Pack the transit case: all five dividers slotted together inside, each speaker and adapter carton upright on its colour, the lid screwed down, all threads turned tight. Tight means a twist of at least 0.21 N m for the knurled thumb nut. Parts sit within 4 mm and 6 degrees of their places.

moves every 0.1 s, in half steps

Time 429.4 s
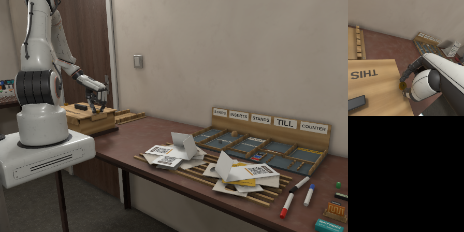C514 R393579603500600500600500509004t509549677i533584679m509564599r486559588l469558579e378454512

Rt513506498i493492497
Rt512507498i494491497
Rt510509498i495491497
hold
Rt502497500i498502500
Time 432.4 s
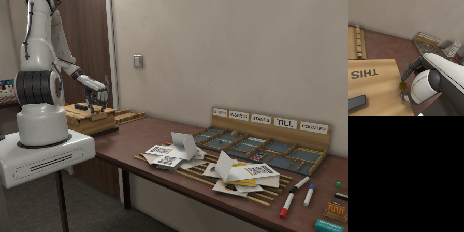C514 R393579602500600500600500509012t509542677i534588679m509564599r486559588l469558579e378454512

Rt494509499i505491499
Rt503509499i498491498
Rt508510499i494490498
Rt509506500
Ri496492498
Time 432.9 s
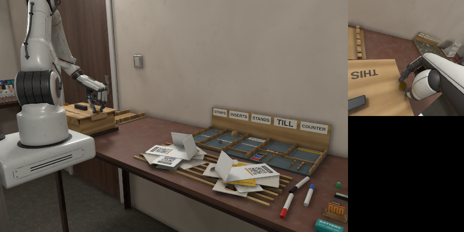C514 R393579603500600500600500509000t505552676i538581679m509564599r486559588l469558579e378454512

Rt509504499i495493497
Rt510504499i494494497
Rt512504499i493494497
Rt513505499i493493497
Rt513506498i493492497
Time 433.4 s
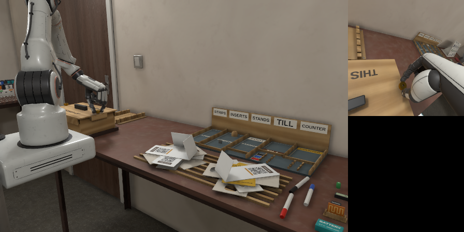C514 R393579602500600500600500509006t512547677i531585679m509564599r486559588l469558579e378454512

Rt512508497i494491496
Rt510509497i495490497
Rt504499500i496500500
R500498500t502497500i499503500
Rt501495500i500504500
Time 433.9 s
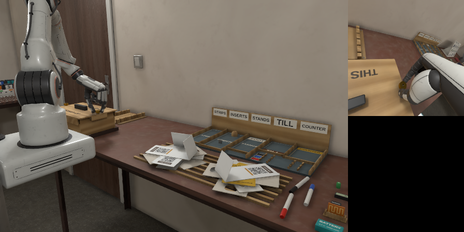C514 R393579602500600500600500509012t521543677i522588679m509564599r486559588l469558579e378454512

Rt498497499i503503499
Rt491500500i509500500
Rt484505500i514496500
Rt484508500i515492500
Rt490509500i508492500
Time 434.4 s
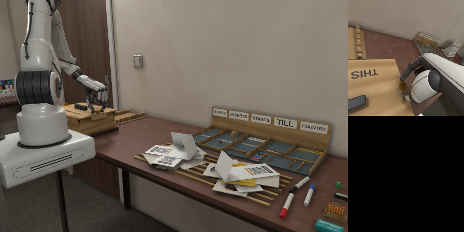C514 R393580603500600500600500509010t506544677i538586679m509564599r486559588l469558579e378454512

Rt500509500i501491499
Rt506510499i495490498
Rt508510499i494490497
Rt508505500i495493498
Rt508504499
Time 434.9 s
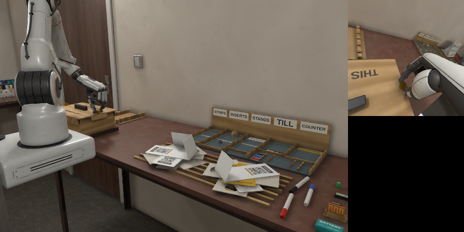C514 R393580603500600500600500509000t506552677i537580679m509564599r486559588l469558579e378454512

Rt510503499i495494497
Rt510504499i493494497
Rt511504498i492494496
Rt512506498i493493497
Rt512507497i494492497
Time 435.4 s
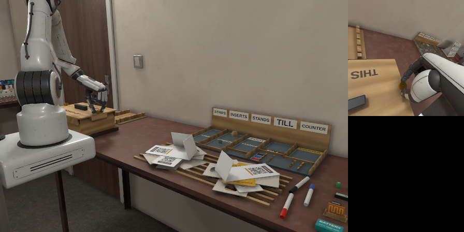C514 R393580603500600500600500509007t513546677i529585678m509564599r486559588l469558579e378454512

Rt511509497i495491497
hold
Rt504499500i498502500
Rt502496500i500505500
Rt500496500
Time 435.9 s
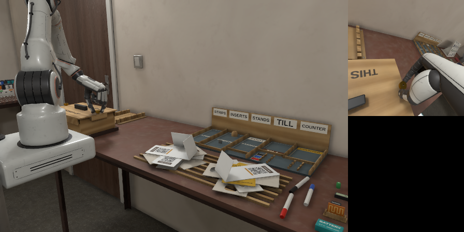C514 R393580602500600500600500509013t521541677i522588678m509564599r486559588l469558579e378454512

Rt494498500i506502500
Rt486503500i512498500
Rt483508500i515493500
Rt488510500i512491500
Rt496509499i504492499
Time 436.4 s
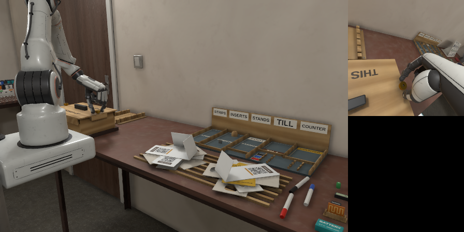C514 R393580603500600500600500509006t503546677i539584679m509564599r486559588l469558579e378454512

Rt504509499i497491498
Rt508510499i494490497
Rt509506500i495492498
Rt509505500
Rt509504499i495493497
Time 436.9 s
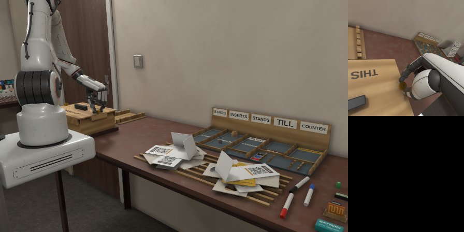C514 R393579603500600500600500509000t506551677i538581679m509564599r486559588l469558579e378454512

Rt511504499i494494497
Rt512504499i493494497
Rt512505498i492493497
Rt513506498i493492497
Rt512508497i494491496
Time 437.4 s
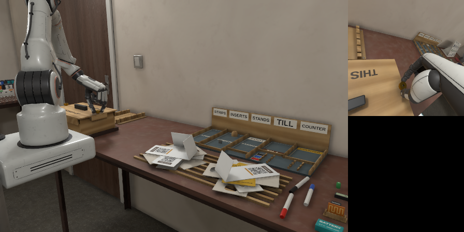C514 R393580602500600500600500509008t515545677i527586679m509564599r486559588l469558579e378454512

Ri496490497
Rt504499500i497500500
Rt502496500i499503500
Rt501495500i500504500
Rt497497500i504503500
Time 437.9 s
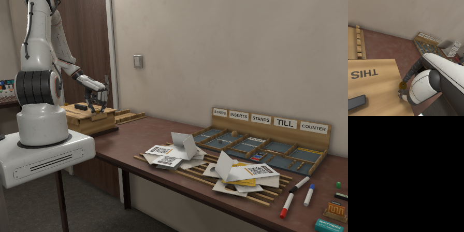C514 R393579603500600500600500509015t522541677i522589678m509564599r486559588l469558579e378454512

Rt489501500i510500500
Rt484506500i515495500
Rt484509500i514492500
Rt492509499i507492499
Rt501509499i499491498
